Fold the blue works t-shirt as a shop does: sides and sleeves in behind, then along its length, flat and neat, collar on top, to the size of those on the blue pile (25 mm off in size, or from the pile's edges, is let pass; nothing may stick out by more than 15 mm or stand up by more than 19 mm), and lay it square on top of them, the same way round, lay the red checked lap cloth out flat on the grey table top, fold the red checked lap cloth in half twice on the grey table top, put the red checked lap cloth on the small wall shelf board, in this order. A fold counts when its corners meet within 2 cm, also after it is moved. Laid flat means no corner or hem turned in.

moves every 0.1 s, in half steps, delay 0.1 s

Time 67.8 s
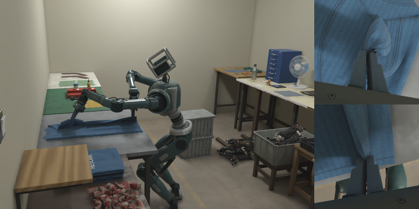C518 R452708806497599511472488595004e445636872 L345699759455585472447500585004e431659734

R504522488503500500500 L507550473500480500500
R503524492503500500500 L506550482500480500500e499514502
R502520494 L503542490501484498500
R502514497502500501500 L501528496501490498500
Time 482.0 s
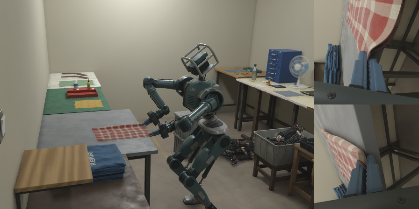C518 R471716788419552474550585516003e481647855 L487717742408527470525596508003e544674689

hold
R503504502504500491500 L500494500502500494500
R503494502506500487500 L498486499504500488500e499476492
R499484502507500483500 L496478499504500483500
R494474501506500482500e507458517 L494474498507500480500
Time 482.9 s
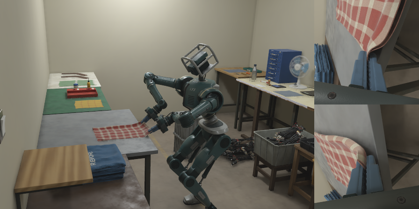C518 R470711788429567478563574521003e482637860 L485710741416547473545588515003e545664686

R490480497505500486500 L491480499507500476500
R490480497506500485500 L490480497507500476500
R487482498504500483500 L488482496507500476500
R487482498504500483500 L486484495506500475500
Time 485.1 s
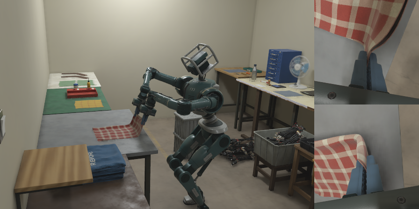C518 R459696786469595490590532530003e484627863 L474695739467594489589535529003e540646688

B535500500
B547500500
B556500500
B560500500
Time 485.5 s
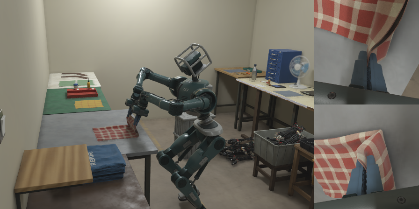C518 R444696781469595490590532530003e472627859 L459695734467594489589534529003e528646684

B559500500
B554500500
R502498501 B547500500
B536500500
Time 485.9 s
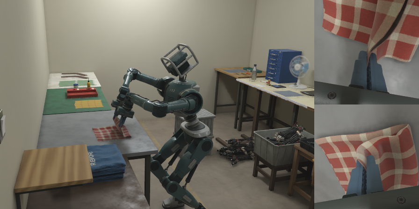C518 R419697773469595491590532530003e448627851 L435696726468594490589534529003e503646676

B522500500
B508500500
hold
hold
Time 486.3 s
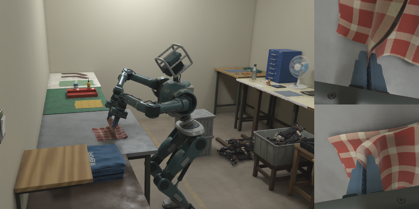C518 R411696771469595491590532530003e437627848 L427696724468594490589534529003e493646673

hold
hold
hold
R496500499501500498500 L496500499501500498500
R490500497 L491502499501500496500
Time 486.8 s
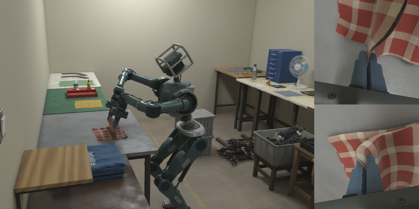C518 R412696771469595491590532530003e438627848 L427696724467594489589534529003e493646673

R483502496501500496500 L486502500502500494500
R480502498501500491500 L482502497503500492500
R475500497501500491500 L481504496503500490500
R476502495503500492500 L480504498503500490500
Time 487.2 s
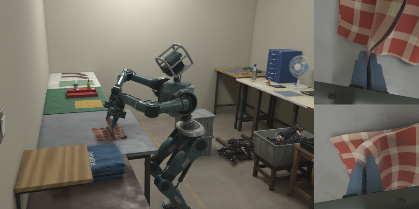C518 R408696770473596491591528530003e437629847 L424696723471595491591530530003e491646675

R478504497503500492500 L480506498503500490500
R478508497503500492500 L481508496504500491500
R478512497501500491500 L481510496504500491500
R481514496501500491500 L481512499503500490500
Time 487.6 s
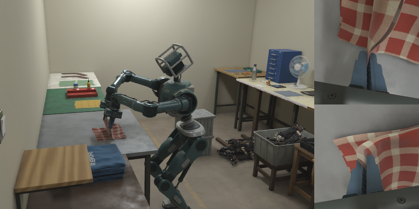C518 R403697770479598493593522530003e436631843 L420697723479598493593522530003e488647678

R480514498504500491500 L481514499501500491500
R480514498504500491500 L484514498501500491500
R485510497503500492500 L488512496503500492500
R491508499 L491508499502500494500
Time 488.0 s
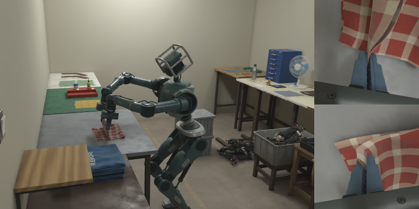C518 R399700769486599496594515530003e435634839 L416700722486599495594515531003e485649682

R496504499501500498500
L497500500
hold
L500500500
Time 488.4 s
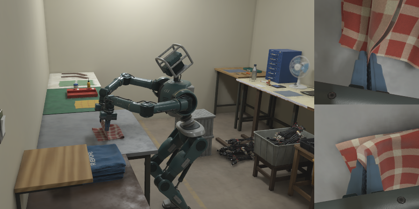C518 R398701769488599496594512530003e435636838 L415701722489599496594512531003e483649684

hold
hold
R502498501
L503498500
hold
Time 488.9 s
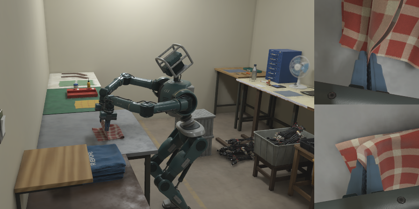C518 R398701769488599496594512530003e435635838 L415701722489599496594512531003e483649684

L500500500
hold
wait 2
R496502499500500497500 L500502500
R491504499 L497504500501500498500
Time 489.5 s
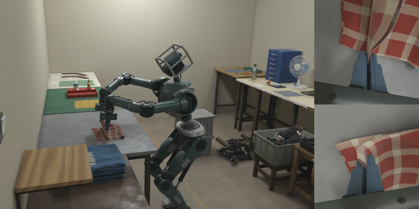C518 R398701769488599496594512530003e435635838 L415701722489599496594512531003e484649684

R486504495501498496500 L494510498502500497500
R483506493 L491512499501500496500
R483510493501500496500 L490514497501500496500
R486510495502500497500 L488516496501500496500
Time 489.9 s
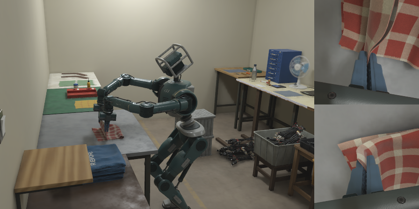C518 R395702768491600497595509531003e434638834 L413703722491600497595509531003e482651686

R486512495502500497500 L486518495502500497500
R488514496502500497500 L486516495502500497500
R488514496501500496500 L485516494501500496500
R489514495 L483516496501500496500
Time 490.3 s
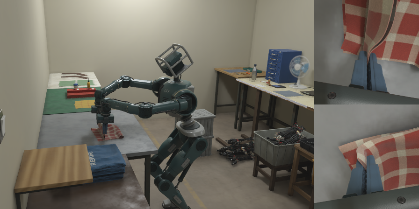C518 R392705767494600498595506531003e434640831 L411707721494600498595507531003e481652688

R489514495500500497500 L485518494501500496500
R489514495502500497500 L486516495501500496500
R491510496 L490512497
R493508500501500498500 L491508499501500498500
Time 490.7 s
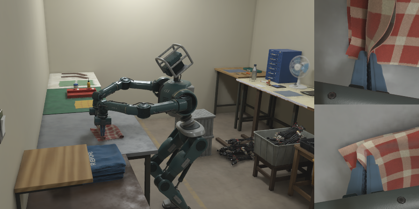C518 R390708766497600498595504531003e434643827 L408710719497600499595503531003e478654692

hold
hold
hold
hold
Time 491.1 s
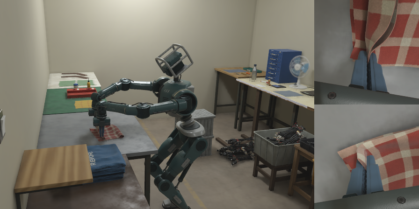C518 R389709765497600499595503531003e435644825 L407711719498600499595502531003e477655693

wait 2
R494500498499500502510 L497500498499500502510
R491500496499500504518 L491500496499500504518
R489500495498500506500 L488500496499500504500
R488500496498500506513 L491498496499500504517
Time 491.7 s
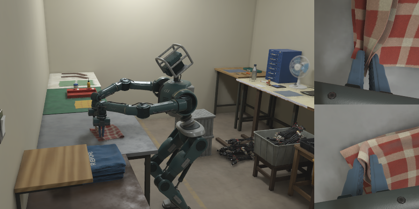C518 R388709765496600498595504531017e435644825 L406711719496600499595504531013e477655693

R490498497498502506500 L491498499498500506500
R489498495498502506511 L490498497498500506511
R486498495497500508500 L488498496498500506500
R483498496497500508512 L485498494498500506511
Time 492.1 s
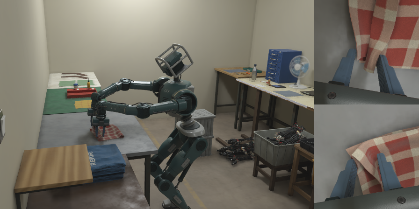C518 R385708764490599497595510530040e435644825 L403711718492600498595508531040e477654693

R483498496497500508500 L483496496497500508500
R482498494497500510511 L483496496497500508511
R482498494497500510500 L485496497497500508500
R482496494497500508511 L485496494497500508512e500490500
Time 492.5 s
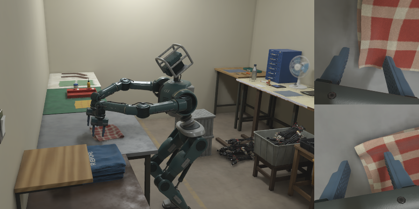C518 R381708763485599495594516530059e435644825 L400710717487599496594513531058e477654694

R483496493497500508500 L485496494497500508500
R485498494497500508500 L486498495498500506500
R490498497498500506500 L491500499499500504500
hold
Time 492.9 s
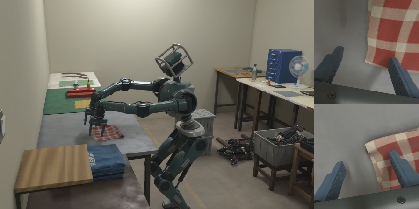C518 R378707762479597493593523530070e435644824 L397710716482598494593519530070e477653694

hold
hold
R512498504499498502500 L512496504500500503500
R526494509499498504497 L523492509499500504496
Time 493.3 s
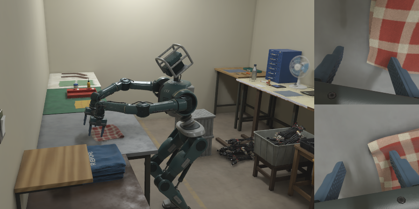C518 R377707762477597492592524530070e435644824 L397710716481598494593520530070e477653694

R540488516500498507500 L540484513497498508500
R550484519497498508500e501464557 L550480519496498512500
R557486521496498509500e504464560 L555482519496498512500
R558488522496496512500e507468556 L557486521496498512494
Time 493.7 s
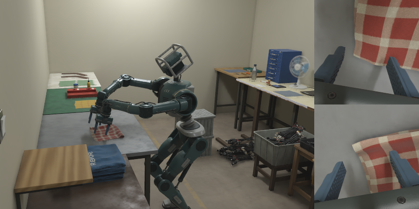C518 R388704766471595490590531531067e435636838 L407706720473596491591529531066e484651683

R560494523495496514494e509470553 L555492522494496515500
R558498522494496515491 L555496522494496518497
R558500522493496517500 L555498522494498518500
R558500522493496517497 L557500521494498518497
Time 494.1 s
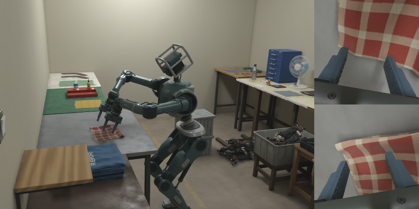C518 R399703770461591485585542532058e436631846 L418704724463592486586540532057e488650678

R558500522493498517500 L557500523494496518500
R558500522494498518496 L555498522493496517497
R558500522494496518500 L555498522493496517500e503498495
R555502519493496517497 L554502521494498518496e501500498
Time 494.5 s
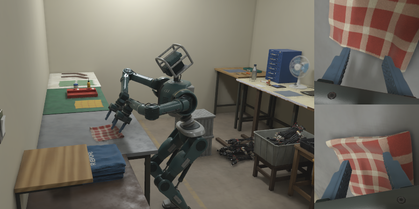C518 R414703775448582479576557531051e438629856 L432704730449584480578554531051e492650674

R546518518493498520500 L544516517493498520500e495508504
R534534514493500520500 L532530513492498519500
R520536507494500515500 L520532509494500515500
R510528503495500511500 L511524505496500509500
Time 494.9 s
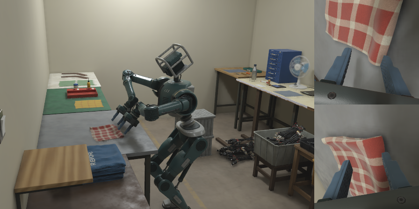C518 R421709779437573474568568528048e437635857 L439709733438575475569566529047e490653675

L504514501
R502504501499500502500 L502506501499500502500
hold
R500502500
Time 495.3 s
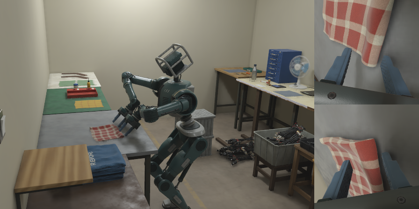C518 R422710779435571473566570527048e437637856 L440711733437573474567568528047e490655676

L500500500501500498497
L497502498502500494500
L495506497504500488500
L494508498506500485500
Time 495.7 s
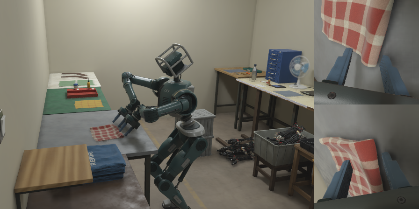C518 R422711779435571473566570527048e436637856 L440711733439575475570566529044e490655676

L496508499506500485495
L495506497505500486500
L494506498505500486500
L494506498505500486500
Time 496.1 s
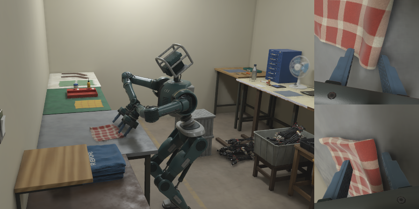C518 R422711779435571473566570527048e436637856 L439713732448583478576557531039e491654675

L496508499505500486494
L500506500
L503502502500500503496
L503500502498500506500
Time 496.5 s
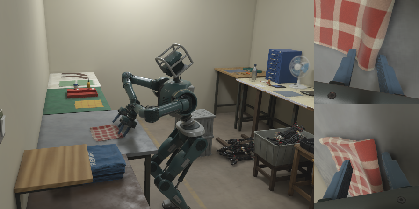C518 R422711779435571473566570527048e436637856 L438714732454587481580550533029e491654675

L504502501498500506496
L504502501499500504500
L504502501498500503496
L503502502497500505500
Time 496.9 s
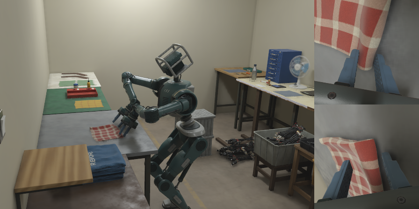C518 R422711779435571473566570527048e436637856 L439714733450584480578554533021e491655675

L503502502498500506496
L503502502498500506500
L504502501499500504496
L503502502499500504500
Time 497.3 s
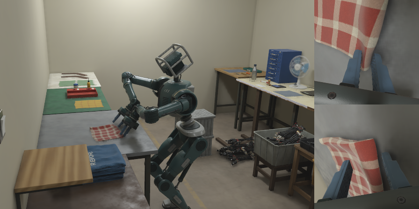C518 R422711779435571473566570527048e436637856 L440715733447582478576557531014e491656675

L503502500498500503500
L502502501498500503500
hold
hold
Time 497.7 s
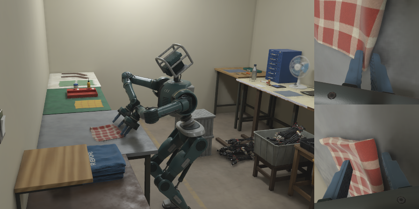C518 R422711779435571473566570527048e436637856 L440715733445580477574560531013e491656676

L502502501498500503496
L504502501496500509493
L505500503496500512500
L503500502496500512500
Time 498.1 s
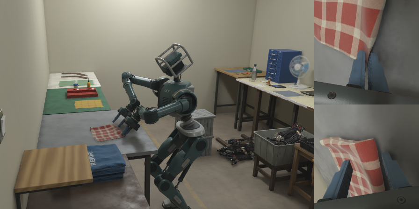C518 R422711779435571473566570527048e436637856 L441715733441577476571563530006e490657676

L502500501496500512500
L502500501496500509500e495500504
L500500500497500505500
hold
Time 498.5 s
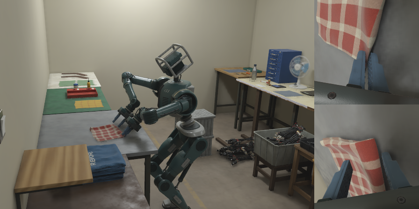C518 R422711779435571473566570527048e437637856 L441715734436572473566570527006e489658677

hold
L500500500
L500500500502500501508
L498498499
L497496498500500500514
